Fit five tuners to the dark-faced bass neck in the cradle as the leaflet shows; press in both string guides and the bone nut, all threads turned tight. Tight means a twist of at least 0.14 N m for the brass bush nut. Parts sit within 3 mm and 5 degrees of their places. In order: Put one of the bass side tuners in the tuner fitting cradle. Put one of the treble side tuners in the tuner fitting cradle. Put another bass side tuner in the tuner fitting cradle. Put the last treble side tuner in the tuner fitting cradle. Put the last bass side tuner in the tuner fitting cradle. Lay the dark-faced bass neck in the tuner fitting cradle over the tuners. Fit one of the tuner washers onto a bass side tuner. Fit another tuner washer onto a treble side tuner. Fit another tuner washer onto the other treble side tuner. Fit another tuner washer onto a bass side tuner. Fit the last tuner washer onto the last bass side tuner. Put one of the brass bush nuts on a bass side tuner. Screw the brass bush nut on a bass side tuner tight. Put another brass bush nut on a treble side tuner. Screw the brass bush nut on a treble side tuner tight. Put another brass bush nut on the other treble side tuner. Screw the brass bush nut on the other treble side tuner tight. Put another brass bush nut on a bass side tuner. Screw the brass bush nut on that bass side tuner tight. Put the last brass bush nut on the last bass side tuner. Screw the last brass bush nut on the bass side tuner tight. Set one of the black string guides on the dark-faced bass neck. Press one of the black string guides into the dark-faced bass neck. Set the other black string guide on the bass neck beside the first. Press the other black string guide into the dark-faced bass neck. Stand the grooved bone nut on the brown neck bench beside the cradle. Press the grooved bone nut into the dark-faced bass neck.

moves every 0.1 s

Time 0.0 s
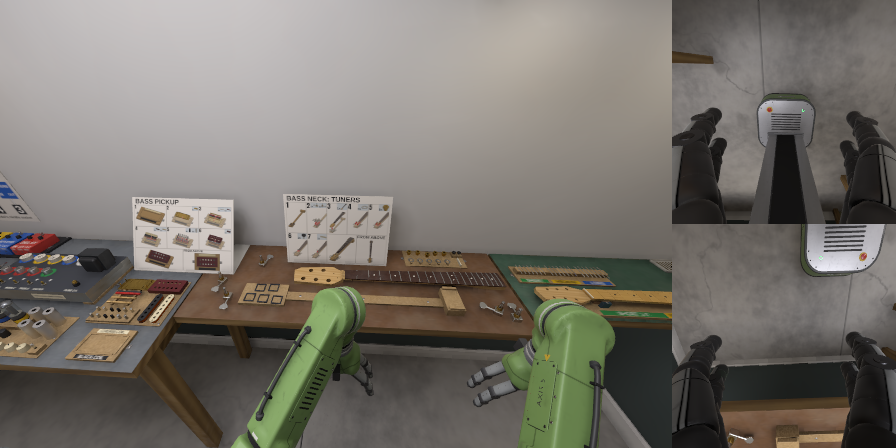C534 R593649306500600500400500508126t518426647i518574647m482574647r482426647e555615246 L498649315500600500600500492126t518574647i518426647m482426647r482574647e458614255 E505534

R499499499 L499499499
R499497499 L499497499
R499491499e500492500 L499491499e500492500
R499483499e500484500 L500483499e500484500
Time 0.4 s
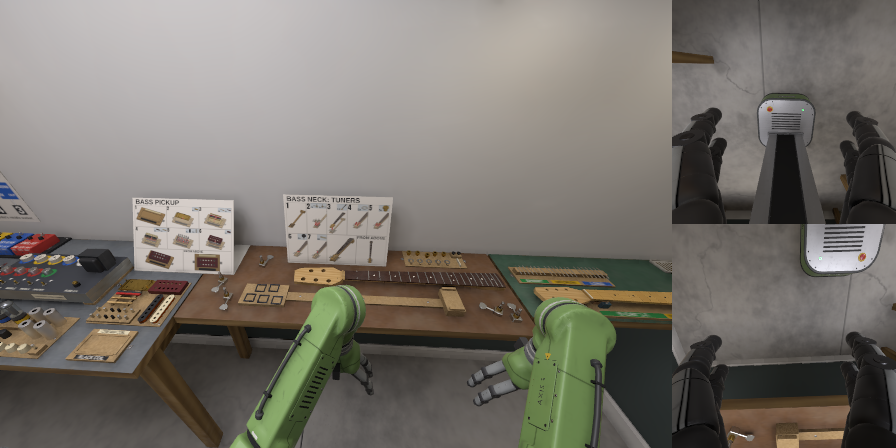C534 R593649306500600500400500508126t518426647i518574647m482574647r482426647e555615246 L498648315500600500600500492126t518574647i518426647m482426647r482574647e458614255 E505534

R500476499e500477500 L500477499e500478500
R500473499e500476500 L499474499e500475500
R499474499e500477500 L499474499e500475500
R499475499e500478500 L499476499e500477500
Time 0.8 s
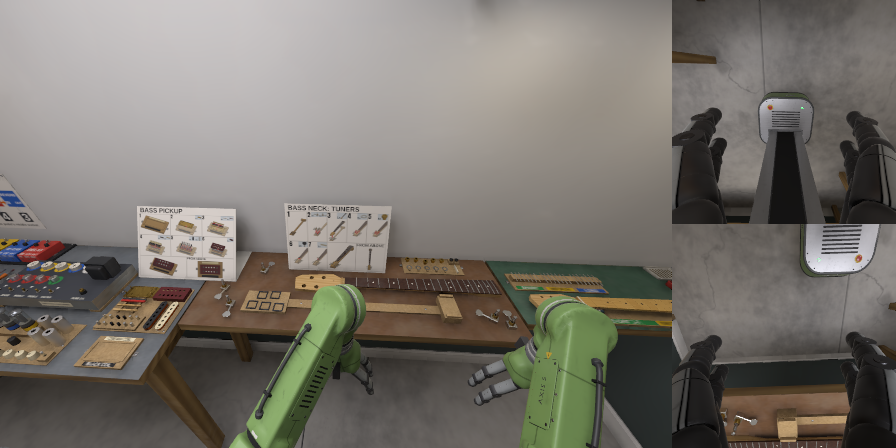C534 R593648306500600500400500508126t518426647i518574647m482574647r482426647e555615246 L498648315500600500600500492126t518574647i518426647m482426647r482574647e458614255 E505534

R499477499e500478500 L499477499e500478500
R499477499e500478500 L499477499e500478500
R499478499e500478500 L499478499e500478500
R499482499e500482500 L499483499e499481499
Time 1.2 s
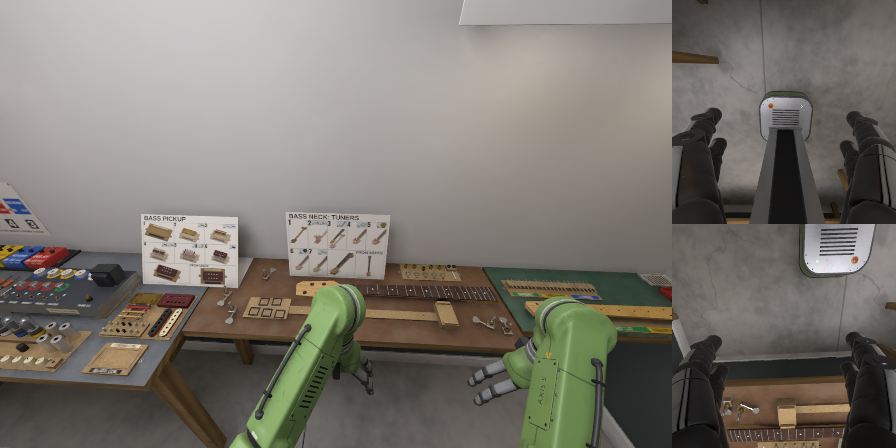C534 R593648306500600500400500508126t518426647i518574647m482574647r482426647e555614246 L498648315500600500600500492126t518574647i518426647m482426647r482574647e458614255 E505534

R500490499e499489499 L499491499e499489499
Re500496499 Le500497500
R499499499
hold
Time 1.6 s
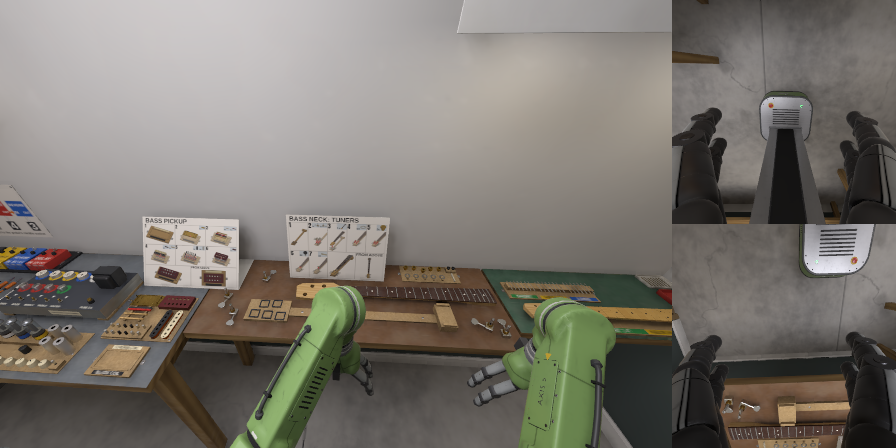C534 R593649306500600500400500508126t518426647i518574647m482574647r482426647e555614246 L498649315500600500600500492126t518574647i518426647m482426647r482574647e458614255 E505534

hold
R500499498 L499499499500499500500t500499500i500501500m500501500r500499500
R504500495500502500500t500506500i500494500m500494500r500506500 L495500500500495500500t500494500i500506500m500506500r500494500
R509502492500505500500t500512500i500489500m500489500r500511500 L491501502500490500500t500488500i500512500m500512500r500488500
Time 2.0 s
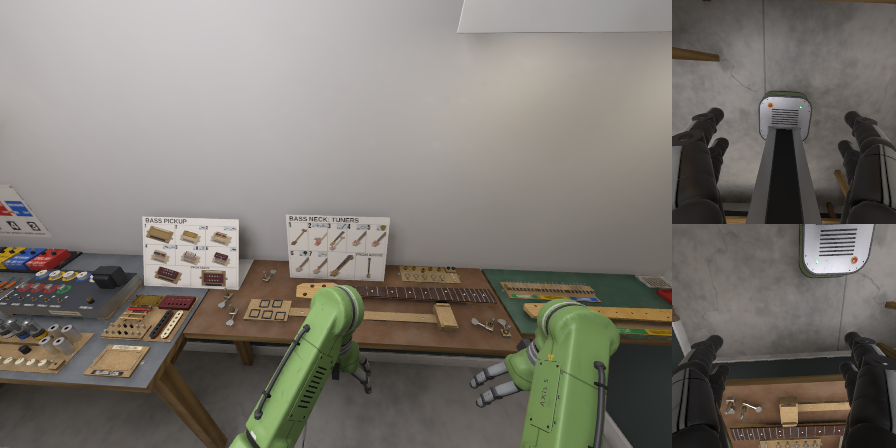C534 R595649305500600500401500510124t518430647i518570647m482570647r482430647e555614245 L497649315500600500600500497124t518570647i518430647m482430647r482570647e457614255 E505534

R511502491500506500500t500511500i500489500m500489500r500511500 L488502504500486500500t500489500i500512500m500512500r500488500
R512502490500506500500t500509499i500489499m500489499r500511499 L487503505500484500500t500491500i500511500m500511500r500489500
R515503487500508500500t500506500i500489500m500489500r500511500 L484504506500481500500t500494500i500511500m500511500r500489500
R518504484500509499500t500505500i500489500m500489500r500511500 L482504506501478500500t500495500i500511500m500511500r500489500
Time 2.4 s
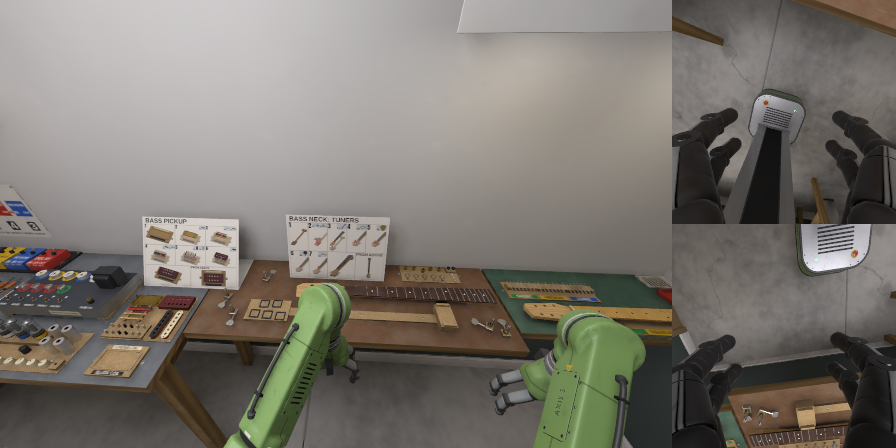C534 R601651301499600500402499521097t518442647i518555647m482555647r482445647e556615245 L491651318500600500597500523097t518558647i518445647m482445647r482555647e456616255 E505534

R519504483500510499500t500505500i500488500m500488500r500512500 L481504507501477500500t500495500i500511500m500511500r500489500
R519504482500511500500t500507500i500489500m500489500r500511500 L480505507500476500500t500493500i500511500m500511500r500489500
R520504481500511500500t500508500i500489500m500489500r500511500 L479505508500475500500t500492500i500511500m500511500r500489500
R521505481500511499500t500509500i500488500m500488500r500512500 L479505508500474500500t500491500i500512500m500512500r500488500
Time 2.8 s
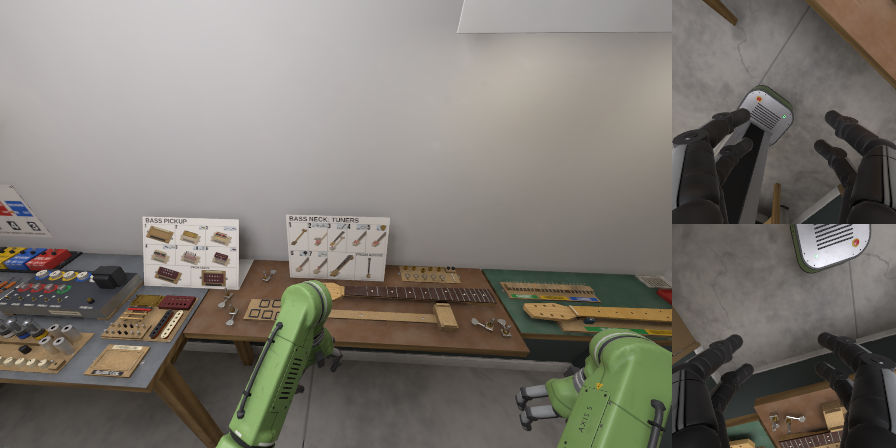C534 R610653293499600500407499536076t518450647i518542647m482542647r482458647e557617244 L482653321501600500583499556075t518549647i518458647m482458647r482542647e454618255 E505534

R521505480500511499500t500509500i500488500m500488500r500512500 L479505508500474500500t500491500i500512500m500512500r500488500
R521505479500512500500t500509500i500488500m500488500r500512500 L478505508500474501500t500491500i500512500m500512500r500488500
R521505479500512500500t500508500i500488500m500488500r500512500 L478506508500474501500t500492500i500512500m500512500r500488500e497500502
R521506478499512499500t500511500i500488500m500488500r500512500e506501498 L479505508500474500500t500490500i500512500m500512500r500488500e497498501
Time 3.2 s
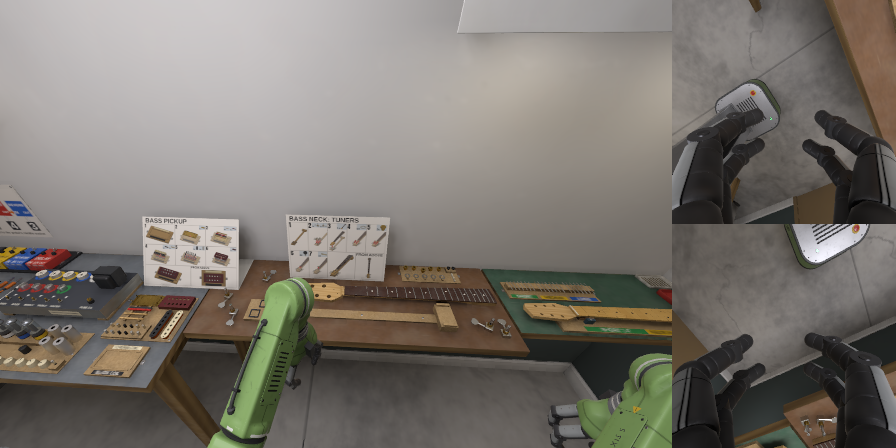C534 R618655286499600501413499550053t518460647i518530647m482530647r482470647e560619243 L475655325500600500559500581053t518540647i518470647m482470647r482530647e453620256 E505534

R521505478499512499500t500512500i500494500m500494500r500506500e506499498 L479505508501474500500t500488500i500506500m500506500r500494500e497499502
R520505478500511499500t500512500i500495500m500495500r500505500e506499498 L478505508501474501500t500488500i500505500m500505500r500495500e497500502
R520505478500511499500t500509500i500499500m500499500r500501500 L478505508500473501500t500491500i500502500m500502500r500498500e497501503
R520505478500512500500t500507498i500486496m500486496r500514496e504501499 L479505508500474500500t500492498i500514496m500514496r500486496e497502505
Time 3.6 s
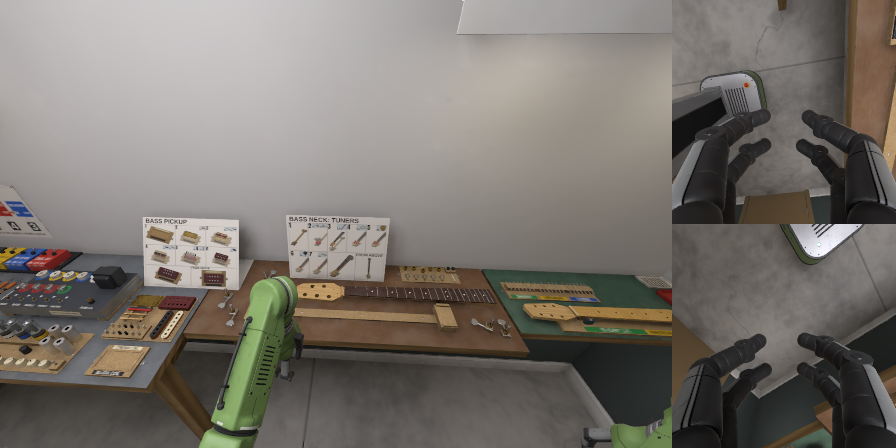C534 R627658277500600500423500564032t518474647i518522647m482522647r482478647e563620242 L466658329500600500524500597032t518526647i518478647m482478647r482522647e451620257 E505534

R520505478500512500500t500502500i500499500m500499500r500501500e508499498 L479505509500474500500t500497500i500501500m500501500r500499500e497501505
R520505478500512499500t500504499i500495499m500495499r500505499e509499498 L479505508500474500500t500495498i500506498m500506498r500494498e497500505
R519505477500512499500t500512497i500487495m500487495r500513495e504500498 L479505508501474500500t500499500i500494501m500494501r500506501e497502505
R519504477500512499500t500502501i500504501m500504501r500496501 L478505508501474501500i500496501m500496501r500504501e496502505
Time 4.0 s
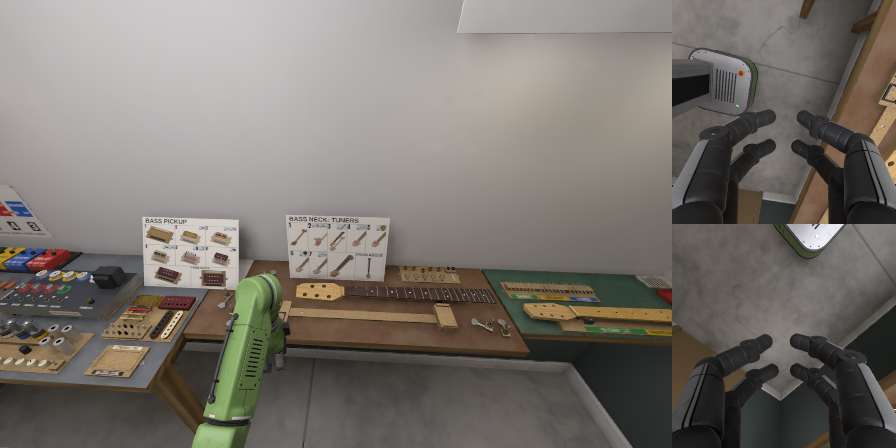C534 R637661267500600501437499578011t518484645i518511644m482511644r482489644e566619241 L456660333501600500481500598022t518521646i518482646m482482646r482518646e450620259 E505534

R520504477499512500500i500507502m500507502r500493502 L478505508500474501500e496501506
R520505477499511500500 L478505508500474500500t500500501
R519505478500511499500t500498500 L479506508500474500500
R518505479500511499500 L479505508501474500500
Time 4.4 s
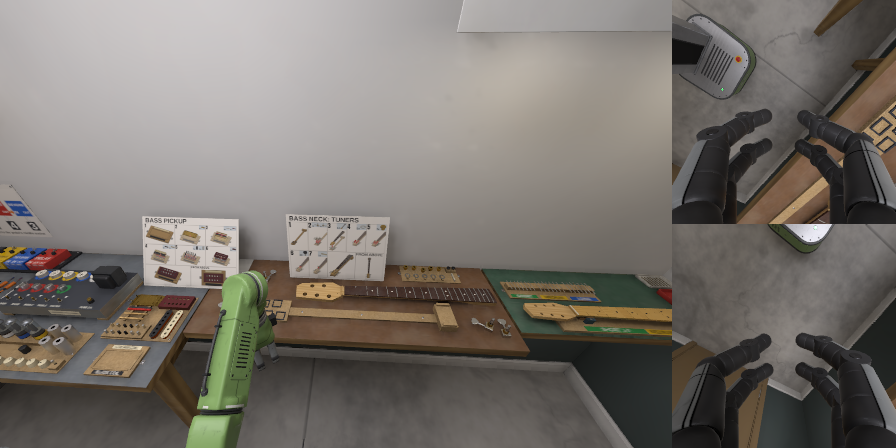C534 R645663258500600500451499587025t518479647i518521647m482521647r482479647e572619240 L447662337501600500445500583026t518521647i518479647m482479647r482521647e448621263 E505534

R517504480500511499500 L479505507501475501500
R516504481500510499500 L480504507500476501500
R515504481500509499500 L482504507500477500500
R514503482500509500500 L483504506500479500500
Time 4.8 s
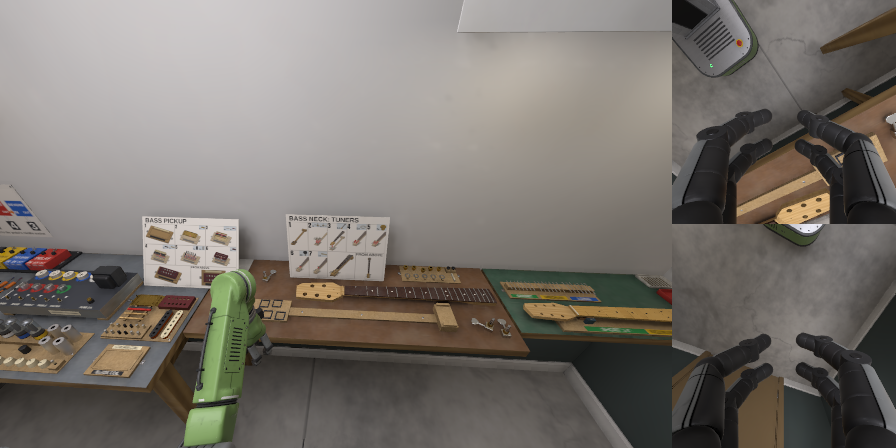C534 R652665250500600500465499594025t518479646i518521647m482521647r482479647e578620238 L439665341500600500419500559025t518521647i518479647m482479647r482521647e446624267 E505534

R511502486500507500500 L485503505500483500500
R509502489500505499500 L487503504500486500500
R507502491500505499500 L489502504501488500500
R506501491500504499500 L491502503501490501500
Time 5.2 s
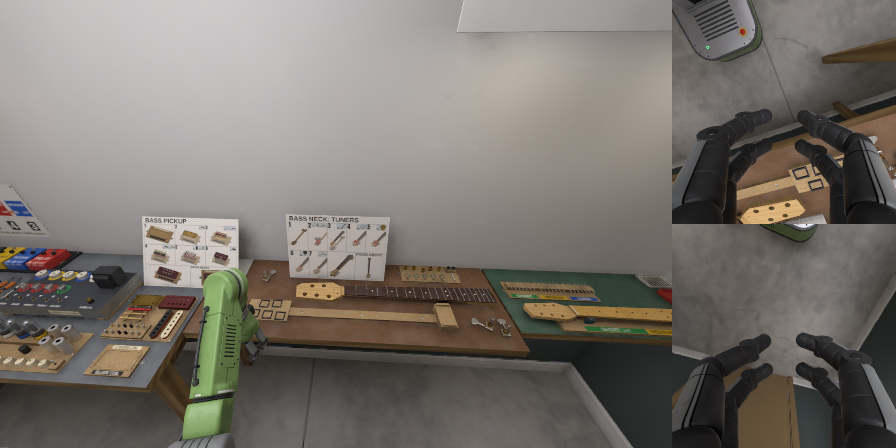C534 R657666245500600501473499596025t518479646i518521647m482521647r482479647e582621237 L434666343500600500409500541025t518521647i518479647m482479647r482521647e444625269 E505534

R503500494500503500500 L494501501500494501500
L498500499500498500500
L499499499
hold
hold
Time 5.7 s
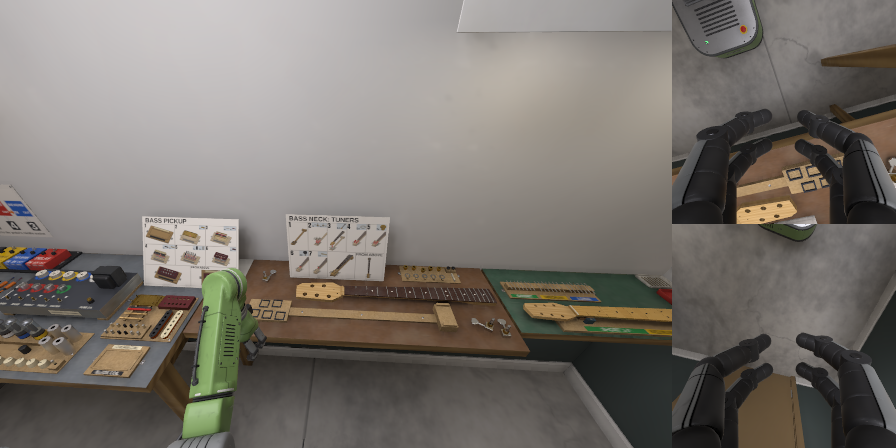C534 R657666245500600501474499597025t518479646i518521647m482521647r482479647e582621237 L433666343500600500408500538025t518521647i518479647m482479647r482521647e444626270 E505534

hold
R499498499
R498498498 L498499498
hold
hold
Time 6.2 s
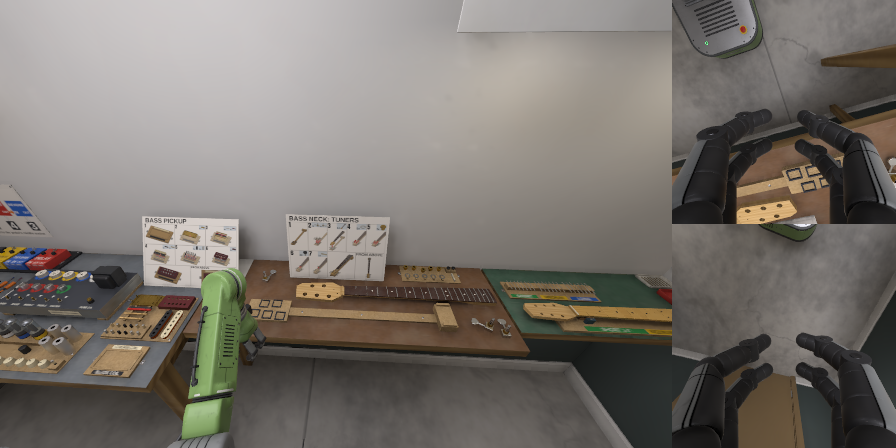C534 R657666244500600501474499597025t518479646i518521647m482521647r482479647e582621237 L433666343500600500408500538025t518521647i518479647m482479647r482521647e444626270 E505534

hold
B502500501
B507499504
B515498508
B524498512
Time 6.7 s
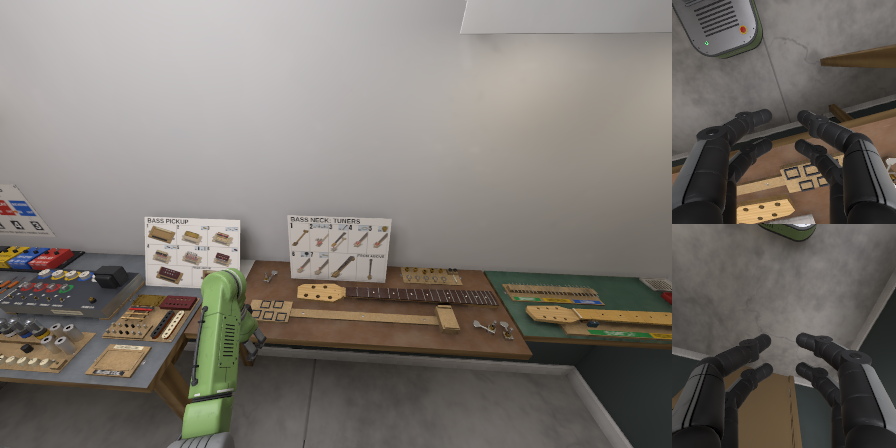C533 R657666245500600501474499597025t518479646i518521647m482521647r482479647e583621240 L433666343500600500408500538025t518521647i518479647m482479647r482521647e444626272 E505534

B532498516
B539497520
B544496523
B550496526
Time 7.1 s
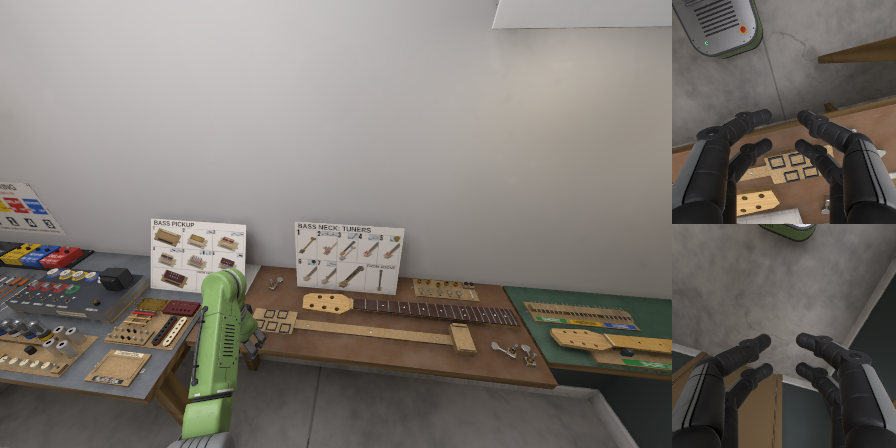C534 R657666245500600501474499597025t518479646i518521647m482521647r482479647e583621241 L433666343500600500408500538025t518521647i518479647m482479647r482521647e444626272 E505534

B554496528
L499500500 B557496530
B558496530
B559496531
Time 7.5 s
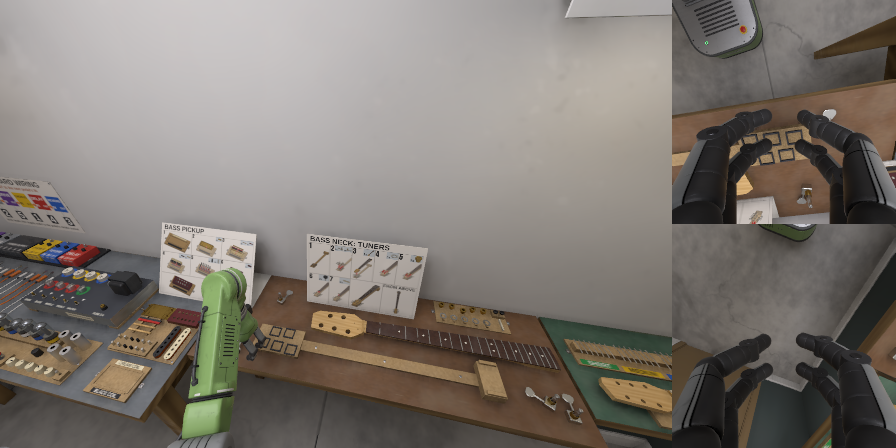C534 R657666245500600501474499597025t518479646i518521647m482521647r482479647e582621237 L433666343500600500408500538025t518521647i518479647m482479647r482521647e444626270 E505534

B559496531
B558496530
B555496528
R499499498 B551496526
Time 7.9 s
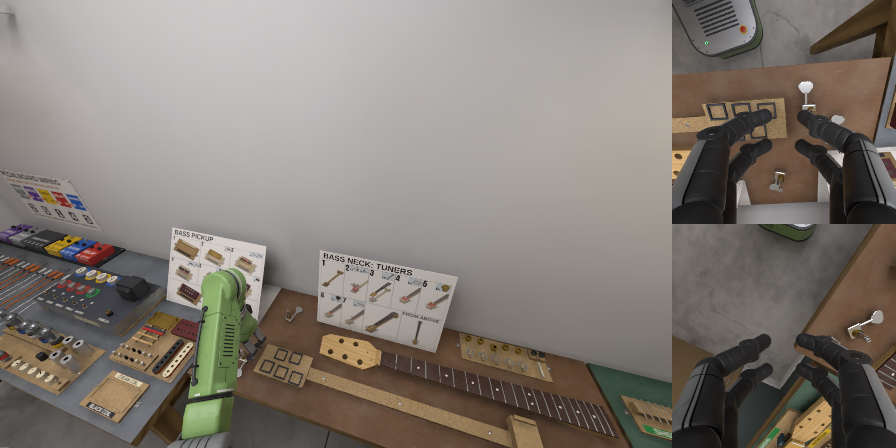C534 R657666244500600500474500597025t518479646i518521647m482521647r482479647e582621240 L433666343500600500408500538025t518521647i518479647m482479647r482521647e444626271 E505534

B546496524
B540497521
B533497517
B525498513
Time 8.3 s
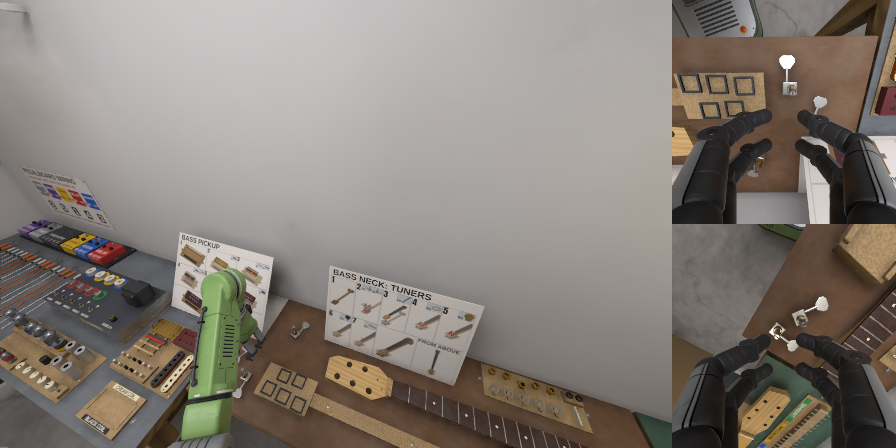C534 R657666243500600500474500597025t518479646i518521647m482521647r482479647e582620235 L433666342500600500408500538025t518521647i518479647m482479647r482521647e444625268 E505534

B518498509
B510499505
hold
hold
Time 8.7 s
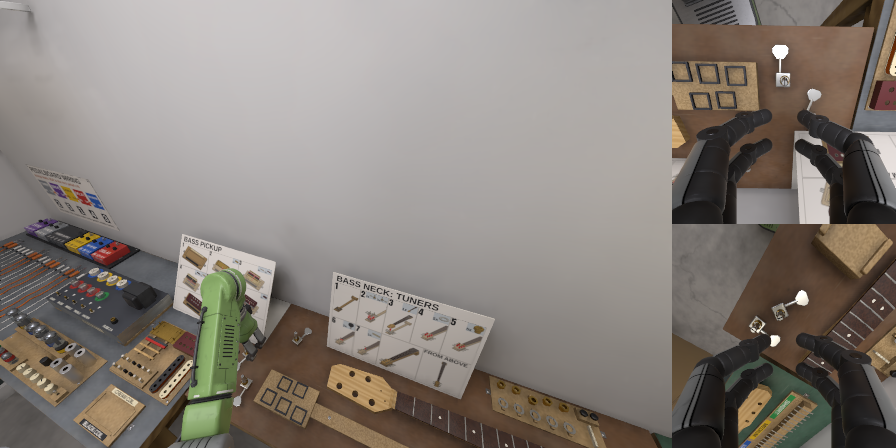C534 R657666243500600500474500597025t518479646i518521647m482521647r482479647e582620235 L433666342500600500408500538025t518521647i518479647m482479647r482521647e444625268 E505534

hold
hold
hold
hold
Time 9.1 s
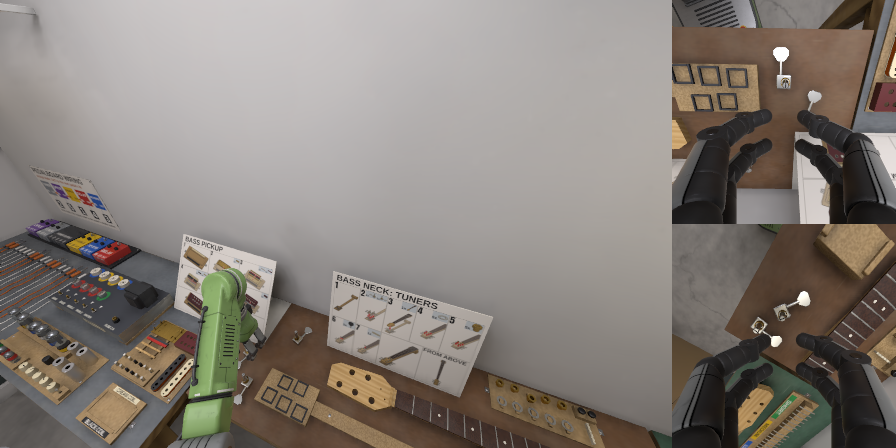C534 R657666245500600501474499597025t518479646i518521647m482521647r482479647e582621237 L433666343500600500408500538025t518521647i518479647m482479647r482521647e444626270 E505534

hold
hold
hold
E498502
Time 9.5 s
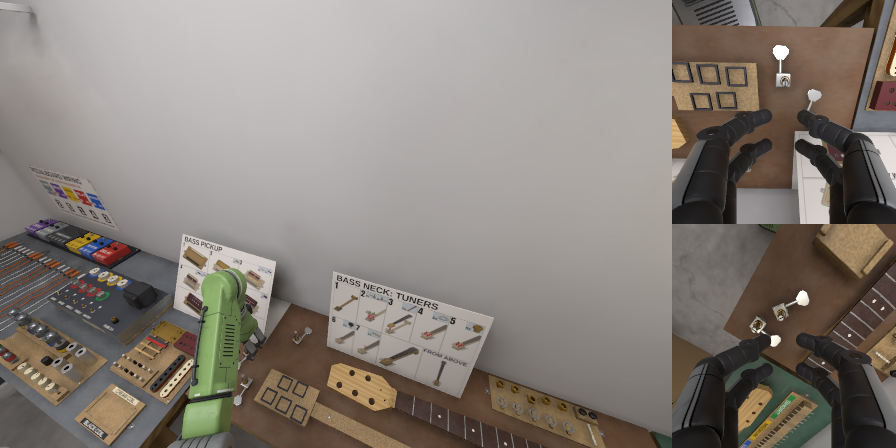C534 R657666244500600500474499597025t518479646i518521647m482521647r482479647e582621236 L433666343500600500408500538025t518521647i518479647m482479647r482521647e444626269 E505534

E483519
E459547
E435574
E425585
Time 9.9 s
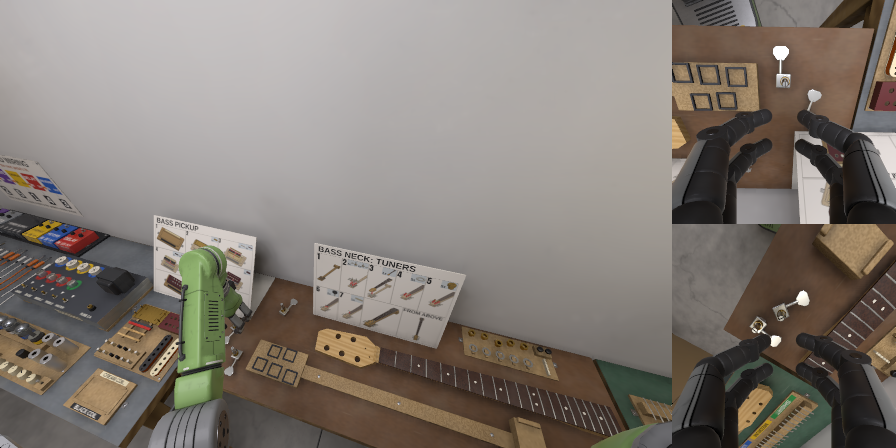C542 R653663268500600500462499592025t518479646i518521647m482521647r482479647e580617250 L418662335500600500403500526025t518521647i518479647m482479647r482521647e439622264 E497542

E435573
hold
hold
hold
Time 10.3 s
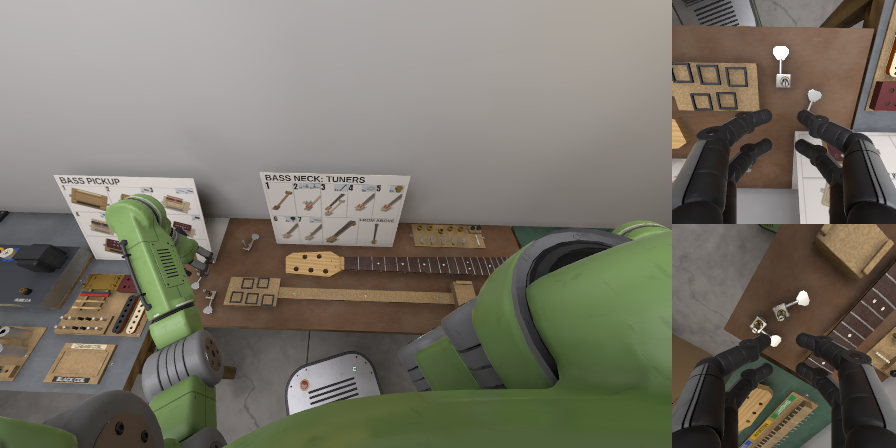C556 R640657305500600500442499582025t518479646i518521647m482521647r482479647e573612272 L396657320500600500400500504025t518521647i518479647m482479647r482521647e432617255 E484557

hold
hold
hold
hold
L499508495
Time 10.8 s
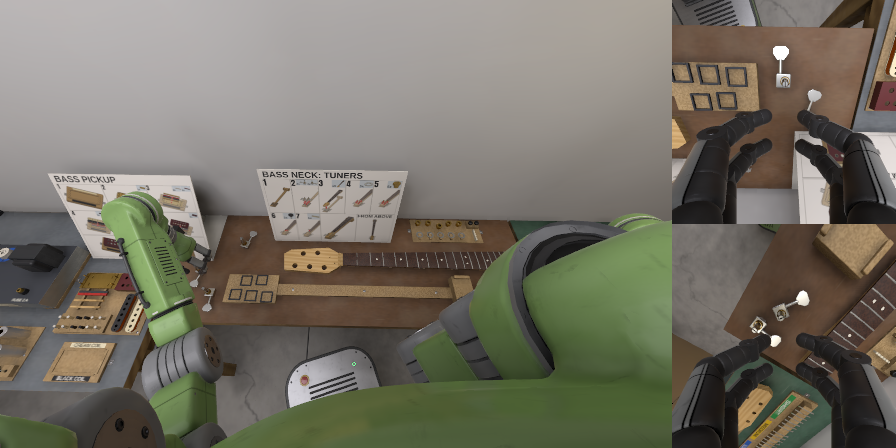C557 R640657306500600500442499581025t518479646i518521647m482521647r482479647e573612273 L396657319500600500400500503025t518521647i518479647m482479647r482521647e432617255 E484557

L499517491
L499524488
L498526487
L498524489
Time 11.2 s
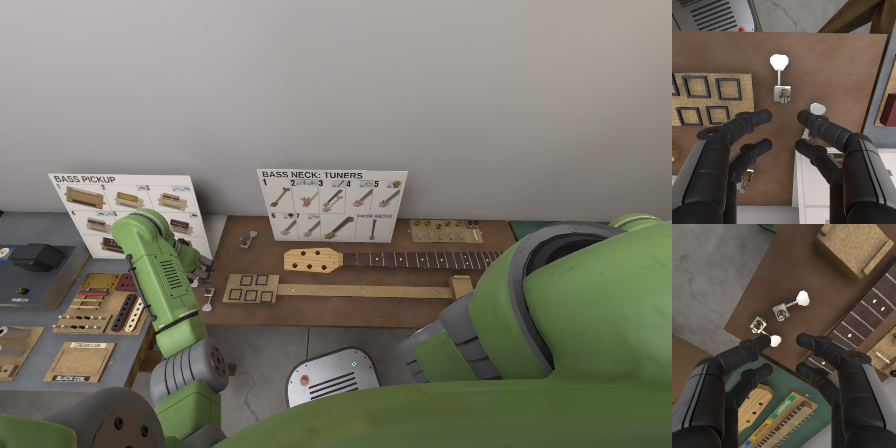C557 R640657306500600500442499581025t518479646i518521647m482521647r482479647e573612273 L395668315500600500400500503025t518521647i518479647m482479647r482521647e433622251 E484557

L499517491
L499509495
hold
hold
hold
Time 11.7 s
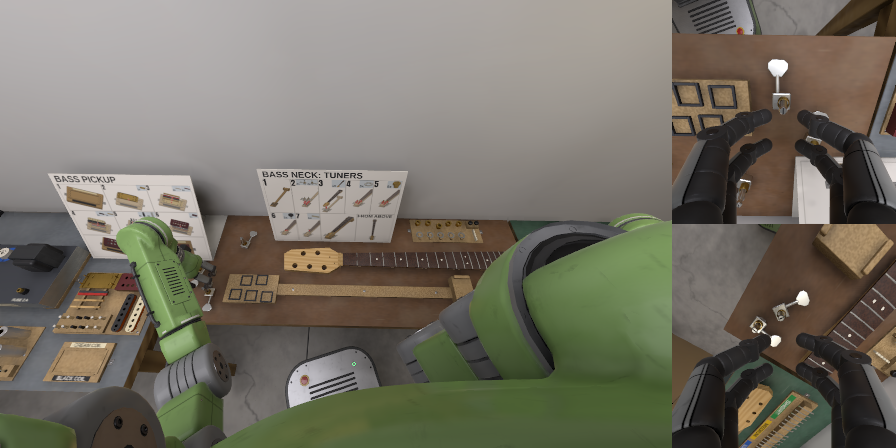C557 R640657306500600500442499581025t518479646i518521647m482521647r482479647e573612273 L395671313500600500400500503025t518521647i518479647m482479647r482521647e434624249 E484557

L500507499t500497500i500502500m500502500r500498500
L500515499t500494498i500508497m500508497r500492497
L500517498500501500500t500498500i500502500m500502500r500498500
L500515498t500498499i500503499m500503499r500497499
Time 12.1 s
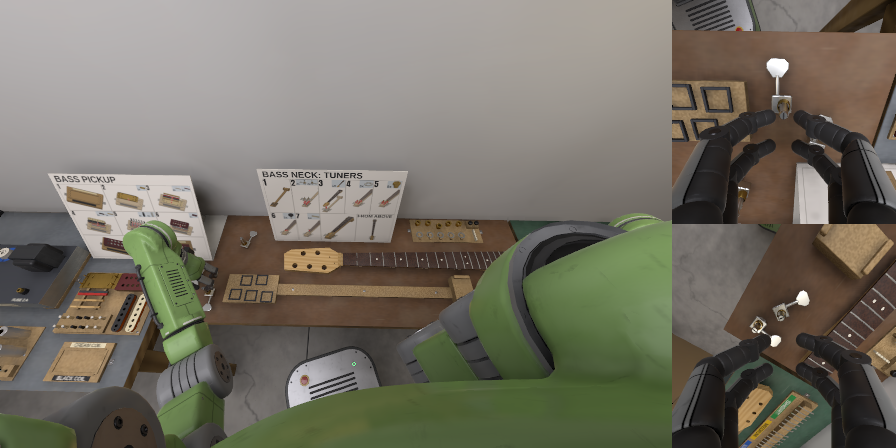C557 R640657306500600500442499581025t518479646i518521647m482521647r482479647e573612273 L395676313500600500400500504017t518517646i518484645m482484645r482516645e434626248 E484557

L499509499t500493498i500510497m500510497r500490497
L499504499t500496501i500503501m500503501r500497501
Lt500498501i500502501m500502501r500498501
L500500498t500504501i500495502m500500502r500500502
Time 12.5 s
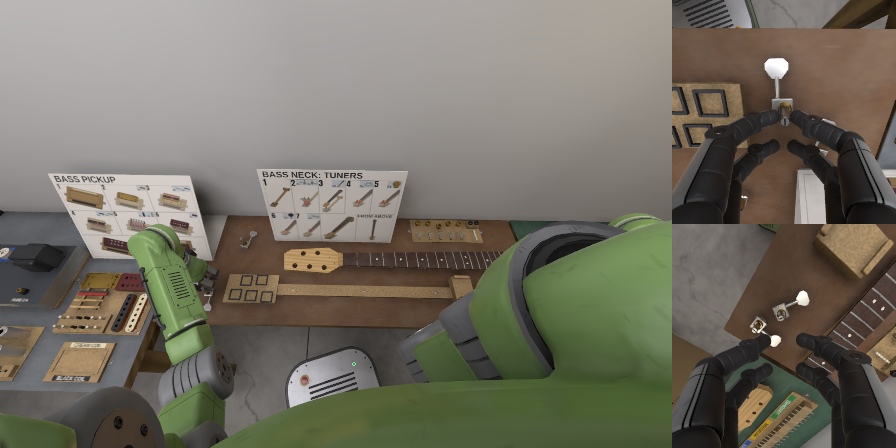C557 R640657306500600500442499581025t518479646i518521647m482521647r482479647e573612273 L395679313500600500400500504010t518513646i518487646m482488646r482512646e434627248 E484557

Lm500503501r500497501
Lm500504500r500496500
Lm500505500r500495500
Lm500505500r500495500
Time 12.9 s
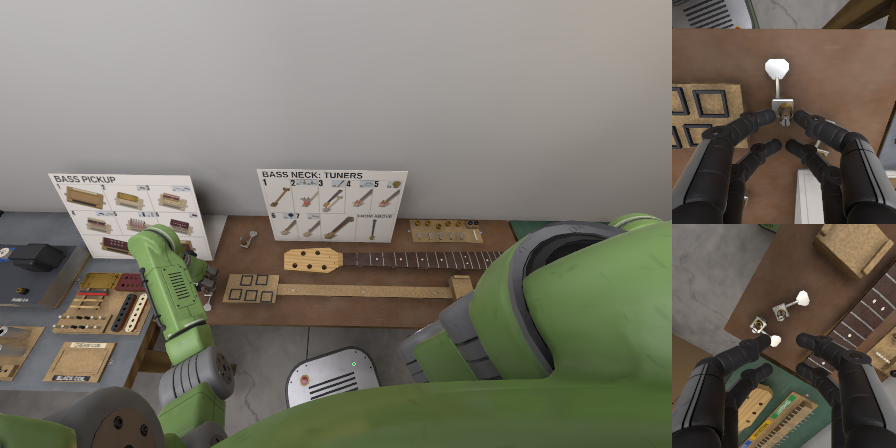C557 R640657306500600500442499581025t518479646i518521647m482521647r482479647e573612273 L395679313500600500400500504017t518517646i518484647m482491646r482509646e435627248 E484557

Lm500504500r500496500
Lt500495499i500508498m500507497r500493497
Lt500487495i500520492m500517490r500483490
Lt500497500i500504500m500503500r500497500
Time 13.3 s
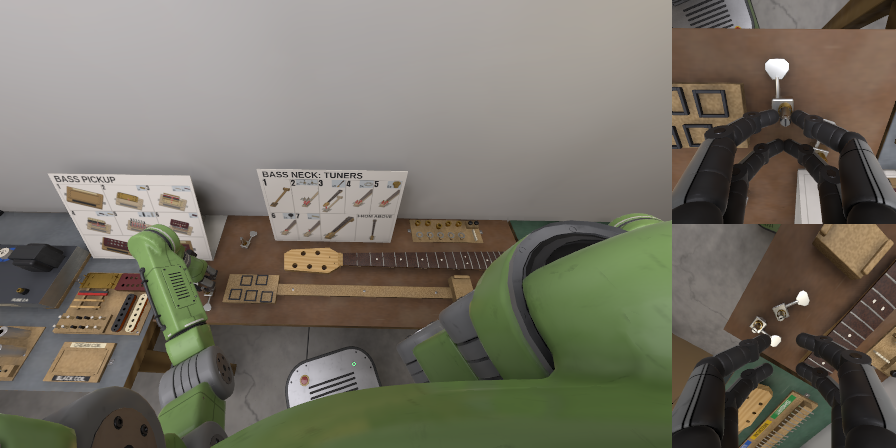C557 R640657306500600500442499581025t518479646i518521647m482521647r482479647e573612273 L395679313500600500400500504007t518513645i518489645m482494646r482506646e435627248 E484557

Li500499500m500502499r500498499
Lt500493498i500510496m500513494r500487494
Lt500485493i500521489m500524486r500476486
Lt500482491i500525487m500528483r500472483
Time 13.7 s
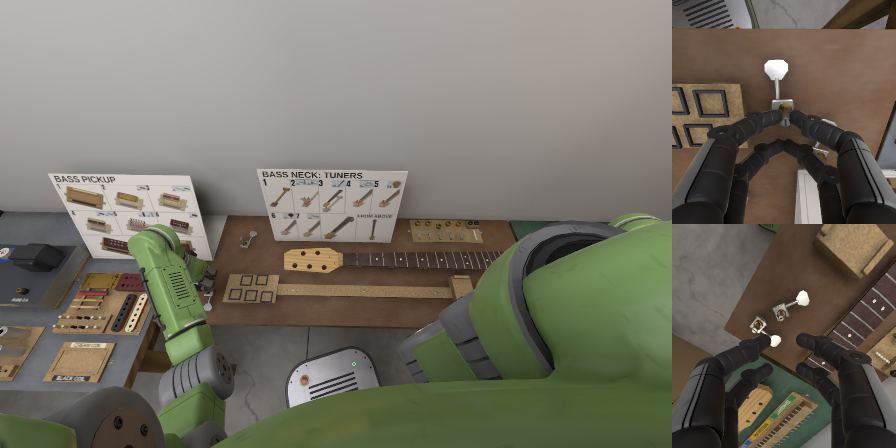C557 R640657306500600500442499581025t518479646i518521647m482521647r482479647e573612273 L395679313500600500400500504006t518512646i518490645m482495646r482505646e435627248 E484557

Lt500487493i500519490m500522487r500478487
Lt500492497i500511496m500515493r500485493
Lt500494497i500509496m500513494r500487494
hold
L500496499t500493497i500510496
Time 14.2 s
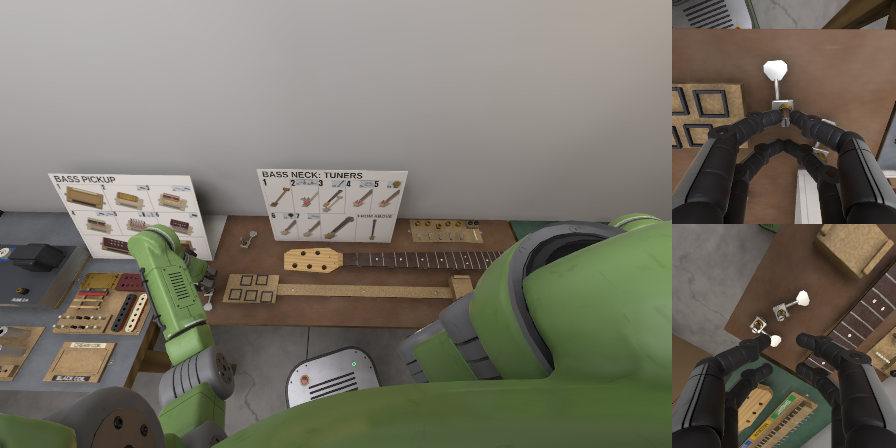C557 R640657306500600500442499581025t518479646i518521647m482521647r482479647e573612273 L395679313500600500400500504006t518512645i518490645m482495646r482505646e435627248 E484557

L500486499
L502478498
L511475497501500501500
L523479496503500503500t500491496i500512495m500516492r500484492
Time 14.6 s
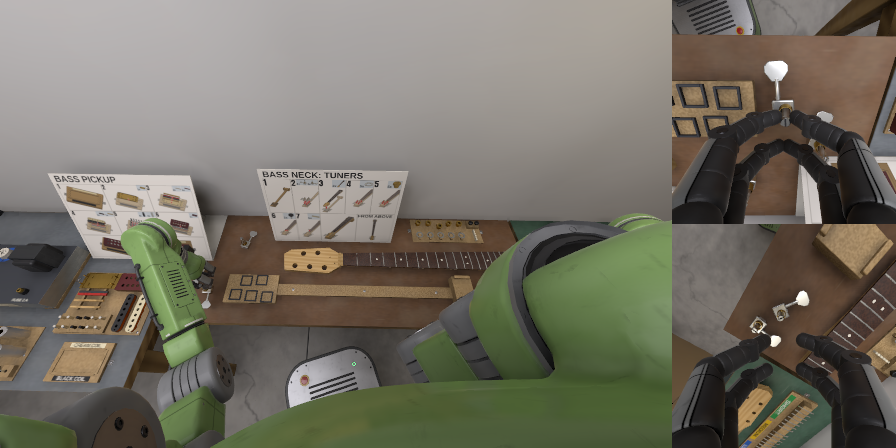C557 R640657306500600500442499581025t518479646i518521647m482521647r482479647e573612273 L399670313498600502400498504006t518512645i518490645m482495646r482505646e436625247 E484557

L538486494504500504500t500489495i500515493m500519490r500481490
L548492493505499504500t500487494i500518491m500521488r500479488
L553494492506499505500t500485493i500520490m500524486r500476486
L550496492505499505500t500483492i500523488m500526484r500474484
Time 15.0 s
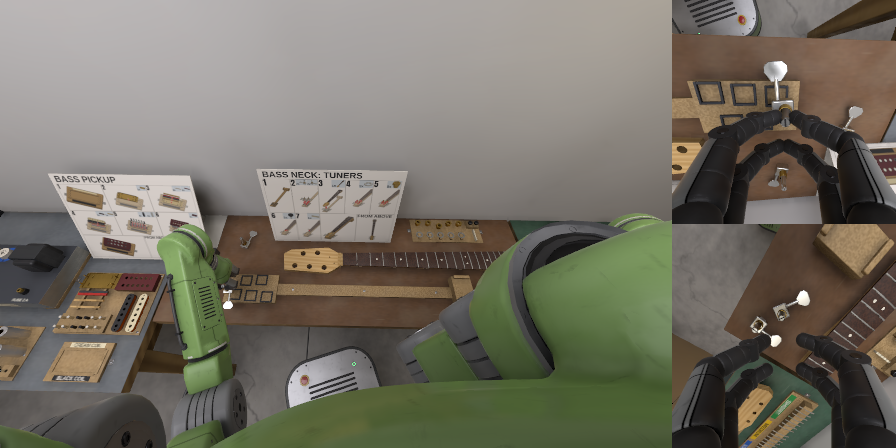C557 R640657306500600500442499581025t518479646i518521647m482521647r482479647e573612273 L418666311490599509401490502005t518511645i518491645m482495646r482505646e444628236 E484557

L541501494504500503500t500482492i500525487m500528483r500472483
L530507496503500502500
L517513497502500501500
L507515498t500483491i500525486
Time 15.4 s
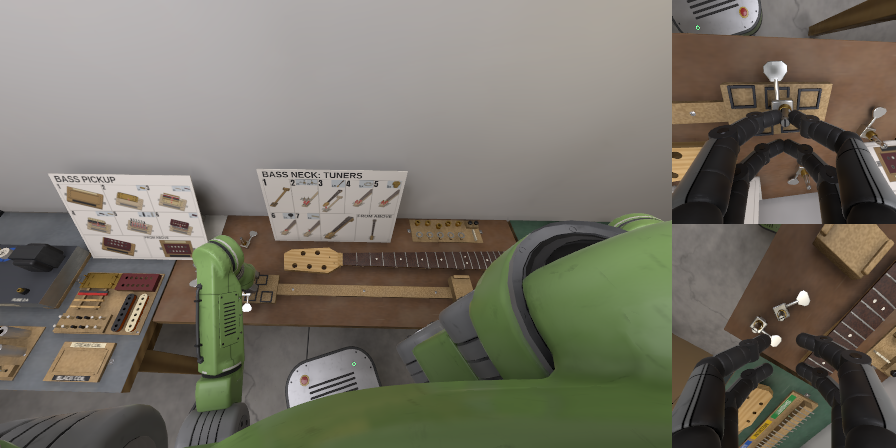C557 R640657306500600500442499581025t518479646i518521647m482521647r482479647e572612273 L429669309487598513401486502004t518511646i518491645m482495646r482505646e446630228 E484557

L501510499
hold
hold
L500501499498503500500
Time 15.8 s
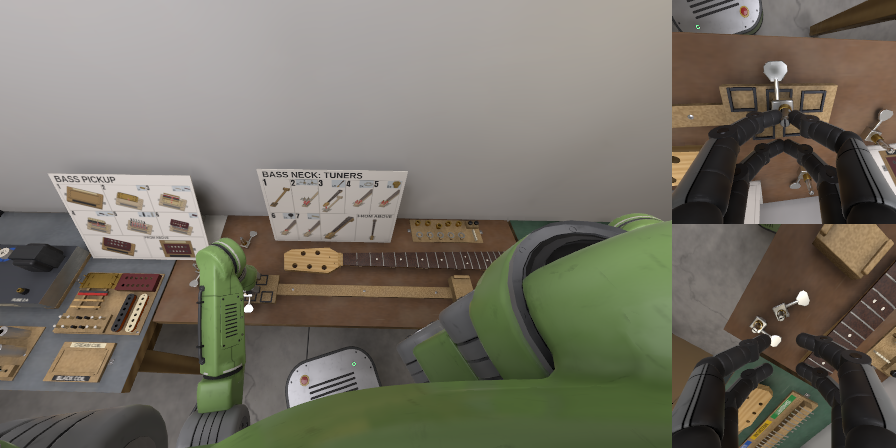C557 R640657306500600500442499581025t518479646i518521647m482521647r482479647e573612273 L430672309487598513401487502004t518511645i518490645m482495646r482505646e446631227 E484557

L501502499496505500500
L501503499497504500500
L500503499
L499503499
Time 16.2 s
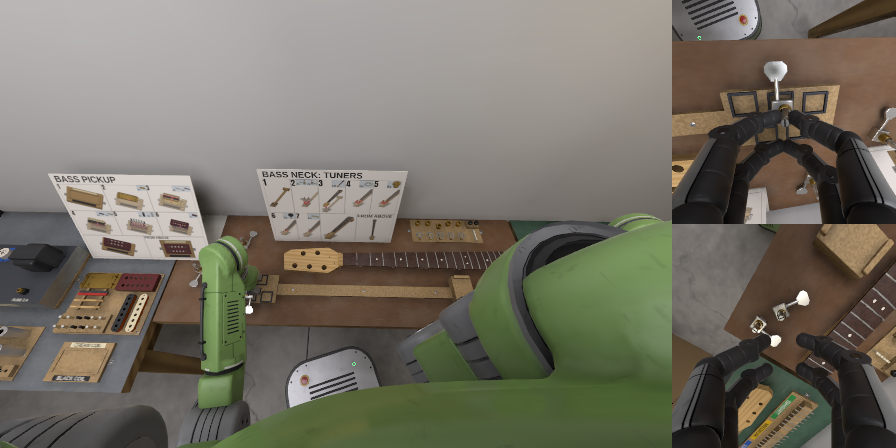C557 R640657306500600500442499581025t518479646i518521647m482521647r482479647e573612273 L430673309487599510401487507004t518511645i518490645m482495646r482505646e446631229 E484557

R499499499 L499501499
L500500498
L501500497
L501501498499500499500
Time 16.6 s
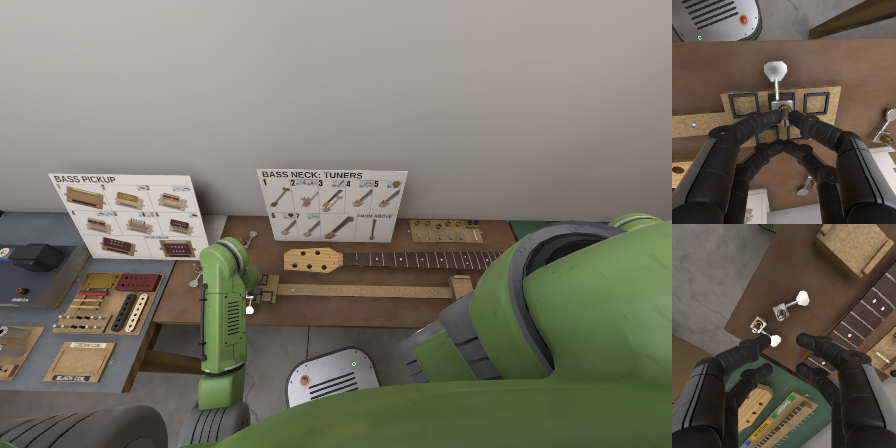C557 R640657307500600500442499581025t518479646i518521647m482521647r482479647e573612273 L431674309488599510401487507004t518511645i518490645m482495646r482505646e446631228 E484557

L500501498498500498500
L498501500497500497500
L497501501495500495500
L496502502494500494500
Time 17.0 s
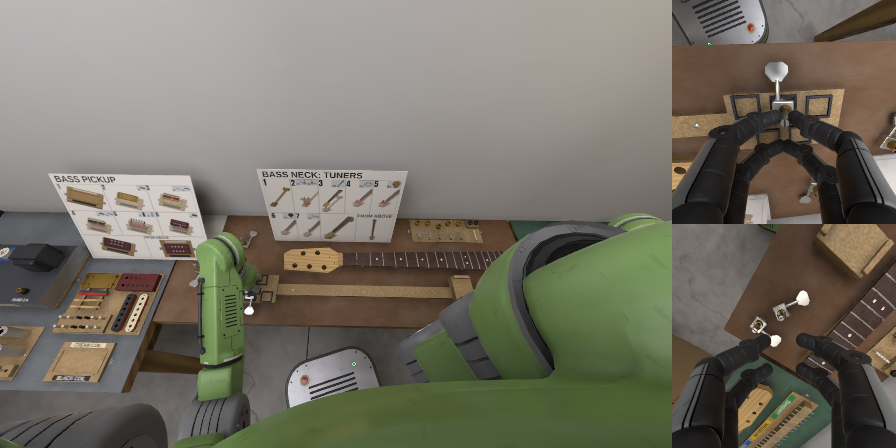C557 R640657307500600500442499581025t518479646i518521647m482521647r482479647e573612273 L430674309493600504401493508004t518511645i518490645m482495646r482505646e445630232 E484557

L496502503494500494500
L496502502495500495500
L497502501496500496500t500487493i500519490m500522488r500478488
L497501500t500496498i500507497m500508497r500492497
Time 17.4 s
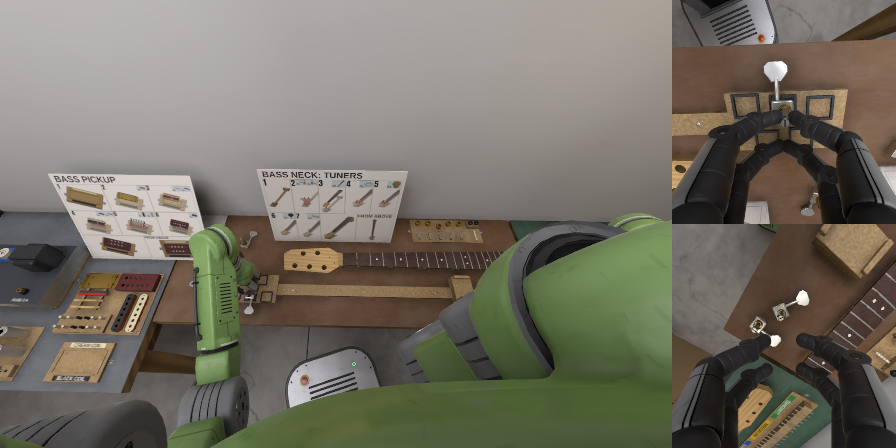C557 R640657306500600500442499581025t518479646i518521647m482521647r482479647e573612273 L430675310500600497400500508005t518511645i518491645m482495646r482505646e444629237 E484557

L498500500499500499500t500501500i500499500m500499500r500501500
L499500499t500501500m500499500r500501500
Lt500501500i500498500m500499499r500501499
Lt500502500i500498500m500498500r500502500
Lt500505500i500495500m500494500r500506500
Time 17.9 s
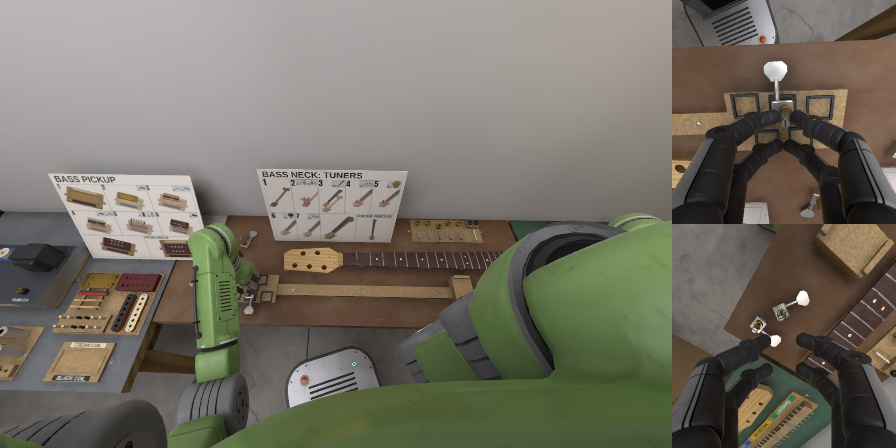C557 R640657307500600500442499581025t518479646i518521647m482521647r482479647e573612273 L429675310500600497400500508010t518514646i518488645m482492646r482508646e444629238 E484557

Lt500506500m500491500r500509500
Lt500503501i500496501m500492500r500508500
L499495499t500503501i500496501m500492500r500508500
L499483500500499500500i500495501m500494501r500506501
